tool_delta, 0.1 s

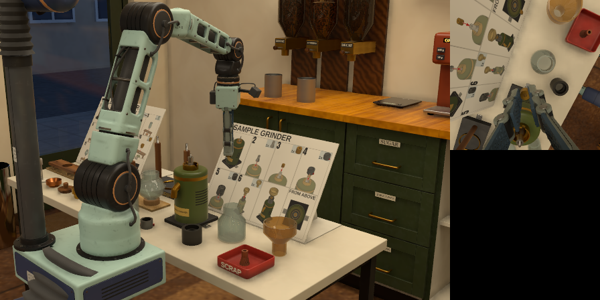R 11 404 1534, 1 100 0, -13 1 -99, 15. Base. Camera 656, 0 26 97, 100 0 0

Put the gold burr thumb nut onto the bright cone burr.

R467488480499500454494 B500500500
